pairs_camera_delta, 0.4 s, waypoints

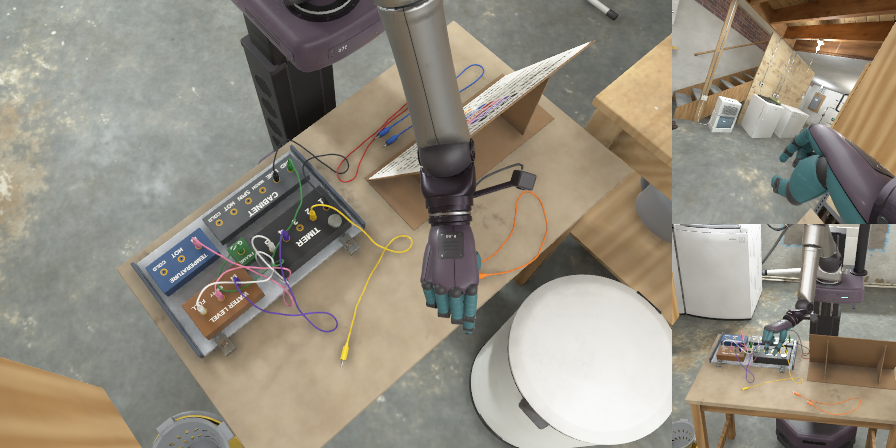R 190 132 846, 21 81 54, -20 58 -79, 11, tips 14 28 124, 15 66 126, 6 44 74, -10 40 66, -21 39 59. Base. Camera 1149, -5 -38 -92

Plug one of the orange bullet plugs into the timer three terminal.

position x=+31 y=-7 z=+9 rotation rx=-8.7 ry=-17.9 rz=+5.0 thumb thumb_x=+0 thumb_y=+0 thumb_z=+0 index index_x=-1 index_y=+0 index_z=+0 middle middle_x=+0 middle_y=+0 middle_z=-1 ring ring_x=+0 ring_y=+0 ring_z=+0 little little_x=+0 little_y=+0 little_z=+0 | base forward=+0 left=+0 turn_left=+0.0
